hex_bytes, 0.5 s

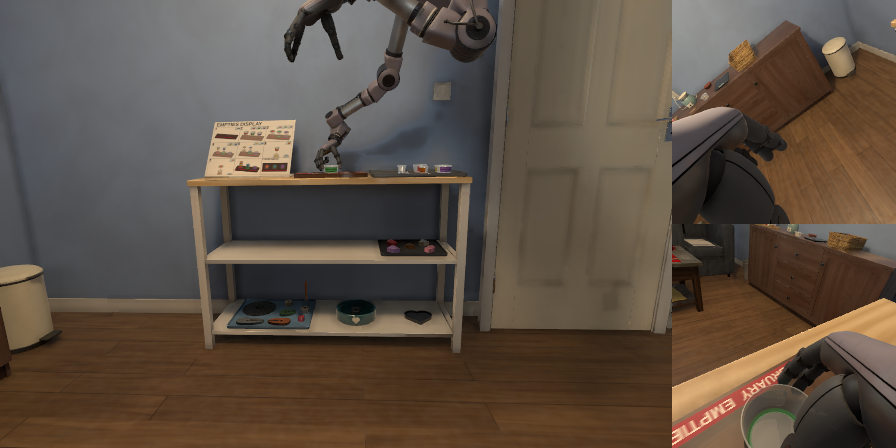R -26 69 1615, 19 91 -37, -88 -1 -47, 77, tips 15 -1 125, 25 91 126, 5 91 125, -11 40 63, -27 38 57. L -46 -228 924, 0 100 0, 100 0 -2, 96, tips 15 12 123, 26 -105 124, 5 -106 125, -16 -106 122, -40 -102 103. Base. Camera 913, 0 20 98, 100 2 0

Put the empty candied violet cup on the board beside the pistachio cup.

83D7F87798008008002C97FE8148008008008008008008008028028108017FC80F800800800800800800000800800800800800800800800800800800800800800800800800800
